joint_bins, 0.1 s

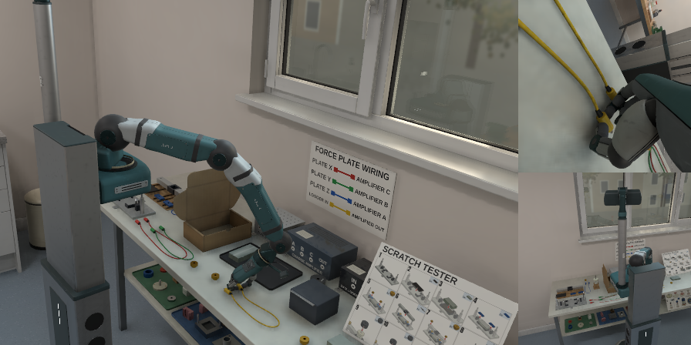R joints 45 92 59 72 141, 358 -285 -2, 13 40 -91, -97 26 -2, 1, tips 18 35 105, 18 60 107, 6 44 69. Torso joints 872. Base. Camera -642 -1431 1012, 64 69 -36, 75 -66 6

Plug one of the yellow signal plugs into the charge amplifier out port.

128 128 128 128 128 0 128 128 128 128 128 128 128 128 127 128 128 128 128
